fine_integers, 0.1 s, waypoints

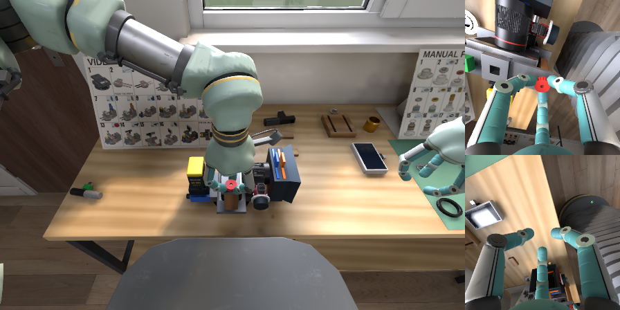R 360 -406 190, 0 0 -100, -64 76 0, 33, tips 0 -25 147, 22 12 147, -21 12 146. L 364 -2 168, 0 0 -100, -67 -75 0, 19, tips 0 17 146, 15 -9 146, -15 -8 146. Base. Head -1 49. Camera 103 -3 567, 65 0 -76, -1 -100 0
35965,-40572,18976,10760,-29468,16,3316,0,-2462,14656,2155,1203,14684,-2126,1204,14615,36370,-156,16839,-29319,11177,-13,1858,0,1729,14551,1548,-918,14583,-1455,-795,14570,0,0,0,-95,8527

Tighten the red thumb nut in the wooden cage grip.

35953,-40600,18963,10791,-29485,-54,3306,0,-2486,14664,2177,1228,14695,-2132,1217,14611,36373,-138,16974,-29323,11264,99,357,0,-665,13125,-1376,861,12356,1434,801,12389,60,2,0,-46,8515
